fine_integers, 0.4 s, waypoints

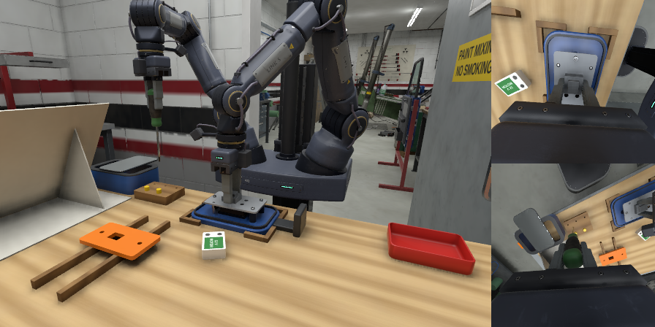R 378 -269 1142, 1 0 -100, 33 94 0, 29. L 428 -9 939, 0 1 -100, -100 -1 0, 33. Base. Camera 982 274 1198, -88 -39 -28, -41 91 1
37778,-26865,114211,5279,30868,-9,2877,42834,-863,93920,-22264,22131,85,3292,0,0,0

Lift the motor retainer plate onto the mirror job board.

37762,-26865,114251,5280,30866,-6,0,43013,-1120,96515,-22258,22139,49,94,-8,-3,-1
